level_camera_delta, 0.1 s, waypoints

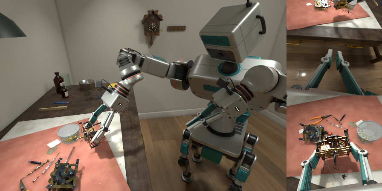R -204 360 469, -58 72 -38, -55 -1 84, 87. L 171 329 449, -74 67 3, 4 0 100, 12. Camera 468, -1 41 91, 100 2 0

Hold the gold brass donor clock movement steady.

R508493500500469500491 L500501500500500500500
